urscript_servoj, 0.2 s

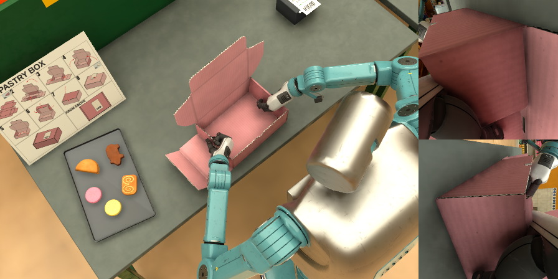R joints 51 48 -66 107 57 -34 -54, 517 -129 29, 62 4 -78, -7 100 0, 11, tips 14 33 124, 21 60 124, 4 58 125. L joints 17 33 -36 116 21 -35 -59, 518 120 47, 86 7 -50, -8 100 0, 0, tips 16 -38 124, 17 -49 125, 6 -45 63. Torso joints 268. Base. Camera -55 454 1527, 35 -20 -91, -61 -79 -6
servoj([0.8917, 0.8448, -1.1599, 1.8738, 1.0016, -0.5914, -0.9372]) # right
rq_move(225) # right
set_thumb([0.014, 0.033, 0.124]) # right
set_index([0.021, 0.060, 0.124]) # right
set_middle([0.004, 0.058, 0.125]) # right
servoj([0.3043, 0.5785, -0.6200, 2.0215, 0.3702, -0.6072, -1.0322]) # left
rq_move(255) # left
set_thumb([0.016, -0.038, 0.124]) # left
set_index([0.017, -0.049, 0.125]) # left
set_middle([0.006, -0.045, 0.063]) # left
set_torso([0.268])
set_base([0.000, 0.000, 0.0000])

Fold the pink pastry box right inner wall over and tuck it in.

servoj([0.8811, 0.8518, -1.1574, 1.8797, 0.9858, -0.5723, -0.9433]) # right
rq_move(255) # right
set_thumb([0.019, 0.063, 0.110]) # right
set_index([0.020, 0.045, 0.118]) # right
set_middle([0.004, 0.049, 0.120]) # right
servoj([0.3099, 0.5803, -0.6225, 2.0162, 0.3722, -0.5992, -1.0372]) # left
set_thumb([0.019, -0.066, 0.110]) # left
set_index([0.024, -0.018, 0.106]) # left
set_base([0.000, 0.000, -0.0002])
